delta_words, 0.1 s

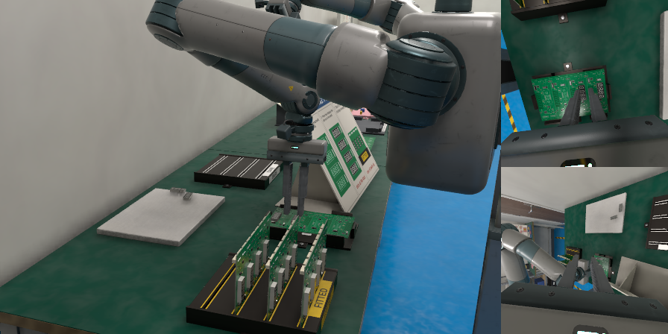R 41 148 1335, -31 71 -64, 32 71 63, 30. L 104 462 1123, -3 100 -8, -95 0 31, 20. Base. Camera 516, 0 30 95, 100 -1 0

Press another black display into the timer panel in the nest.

R near 1 L left 54 up 26 near 7 tipaway 0 B500500500
